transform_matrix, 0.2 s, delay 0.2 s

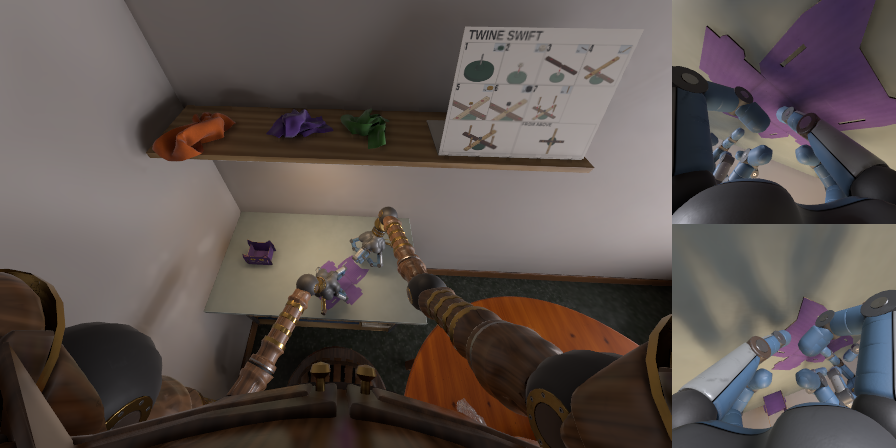R 616 -94 829, -36 35 -87, -62 60 50, 15, tips 0 0 179, 35 0 132, 0 34 132, -35 0 132. L 497 23 817, 37 -35 -86, -62 60 -51, 14, tips 0 0 178, 34 0 132, 0 -34 132, -34 0 132. Base. Camera 107 4 1850, 58 3 -81, 5 -100 0
right matrix: -0.694 -0.625 -0.357 0.616 -0.720 0.601 0.347 -0.094 -0.002 0.498 -0.867 0.829; gripper: 0.015; thumb: 0.000 0.000 0.179; index: 0.035 0.000 0.132; middle: 0.000 0.034 0.132; ring: -0.035 0.000 0.132
left matrix: -0.696 -0.616 0.369 0.497 -0.718 0.601 -0.352 0.023 -0.005 -0.510 -0.860 0.817; gripper: 0.014; thumb: 0.000 0.000 0.178; index: 0.034 0.000 0.132; middle: 0.000 -0.034 0.132; ring: -0.034 0.000 0.132
base: 0.000 0.000 0.000

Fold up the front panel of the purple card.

right matrix: -0.694 -0.625 -0.357 0.616 -0.720 0.601 0.347 -0.093 -0.002 0.498 -0.867 0.816; thumb: 0.000 0.000 0.178; ring: -0.034 0.000 0.133
left matrix: -0.696 -0.619 0.363 0.495 -0.718 0.603 -0.347 0.024 -0.004 -0.503 -0.865 0.812; gripper: 0.030; thumb: 0.000 0.015 0.185; ring: -0.035 0.000 0.132
